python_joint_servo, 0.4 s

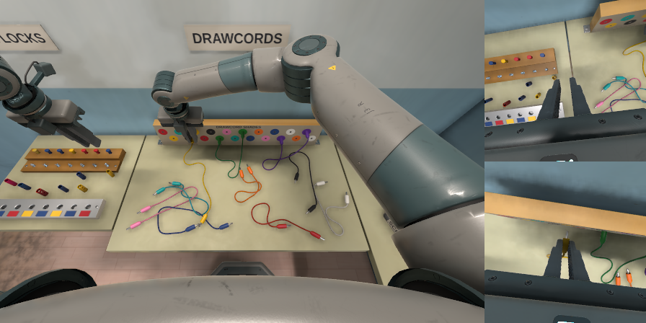R joints 88 -10 -107 74 -100 73 -92, 609 190 97, 21 0 -98, 0 -100 0, 12. L joints 89 80 -89 123 -99 81 -136, 501 455 207, 21 0 -98, 0 -100 0, 20. Torso joints 796. Base. Head 0 56. Camera 127 4 663, 56 0 -83, 0 -100 0
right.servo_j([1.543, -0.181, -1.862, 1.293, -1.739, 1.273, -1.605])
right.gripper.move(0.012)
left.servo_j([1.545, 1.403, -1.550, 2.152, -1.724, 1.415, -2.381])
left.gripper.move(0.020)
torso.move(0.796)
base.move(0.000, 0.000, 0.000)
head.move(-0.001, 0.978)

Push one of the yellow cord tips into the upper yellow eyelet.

right.servo_j([1.538, -0.179, -1.865, 1.283, -1.745, 1.264, -1.617])
right.gripper.move(0.000)
left.servo_j([1.545, 1.404, -1.550, 2.151, -1.724, 1.415, -2.382])
